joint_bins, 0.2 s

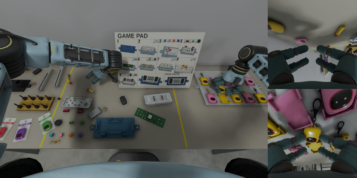R joints 51 58 -49 63 76 -103 110, 453 -472 790, -27 11 -96, -36 -93 0, 28, tips 18 -22 108, 19 22 109, -19 21 109, -19 -21 109. L joints 99 21 -122 92 65 -91 46, 543 211 841, 34 60 -72, -87 49 0, 17, tips 19 17 109, 19 -17 109, -19 -16 110, -19 16 109. Torso joints 631. Base. Head 0 56. Camera 125 -1 1318, 56 0 -83, 0 -100 0

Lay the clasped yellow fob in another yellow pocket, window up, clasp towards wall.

129 129 125 129 124 128 106 59 128 128 128 128 128 129 128 129 128 128 128 128 128 128 128 128 128 128 128 39 128 128 128 128 128 128 128 128 128 128 128 128 128 128 128 128 128 128
